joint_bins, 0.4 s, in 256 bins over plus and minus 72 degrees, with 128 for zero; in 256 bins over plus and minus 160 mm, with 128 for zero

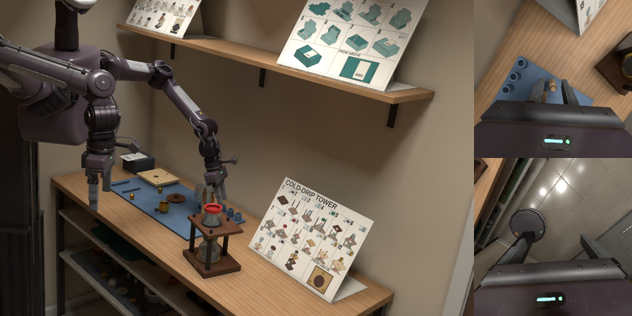R joints 31 129 -30 140 -68 26 125, 269 -395 415, 0 0 -100, 0 -100 0, 110. L joints 79 52 -116 81 -34 -6 101, 563 307 133, 32 -11 -94, -32 -95 0, 34. Torso joints 917. Base. Camera 601 -1652 997, 0 94 -33, 99 3 10

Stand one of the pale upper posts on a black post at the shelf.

128 128 127 128 128 128 128 255 121 121 126 118 136 130 127 79 129 128 128 128
